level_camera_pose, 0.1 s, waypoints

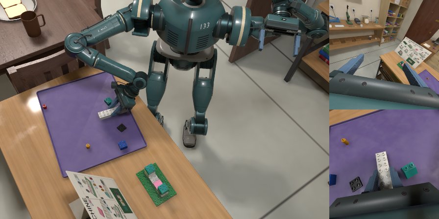R -163 1239 835, -60 76 -26, -40 0 92, 30. L 444 799 818, -16 36 -92, -99 -2 16, 110. Base. Camera 1264, 5 82 57, 100 -6 0
R459810459440576474460500592030 L611700454484536408401498516110 B500500500

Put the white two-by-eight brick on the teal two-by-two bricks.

R459805459440575474461501592000
